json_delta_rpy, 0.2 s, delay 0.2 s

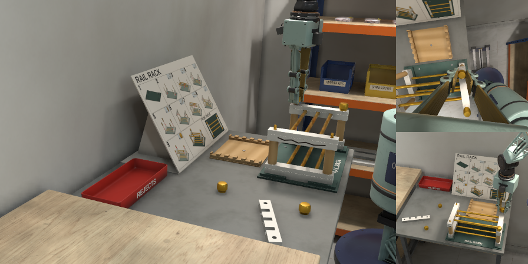R 449 -279 972, 0 0 -100, -100 -10 0, 26. Base. Camera 1700 452 1316, -69 -65 -32, -69 72 3

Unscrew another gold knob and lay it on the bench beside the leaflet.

{"arm": {"rotation": {"roll": 0.0, "pitch": 0.0, "yaw": 1.8}, "grip": 0.21}}
